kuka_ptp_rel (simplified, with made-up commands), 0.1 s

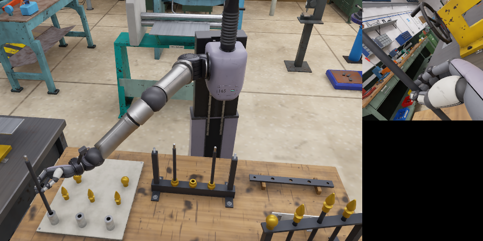R joints 95 29 -40 56 25 40 109, 561 -671 176, 96 -27 0, -27 -96 0, 7, tips 12 33 105, 18 52 106, 2 53 106, -8 34 55. Torso joints 828. Base. Camera 1177 -276 906, -79 6 -61, 7 100 0

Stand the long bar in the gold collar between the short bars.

GRIP(0.0)
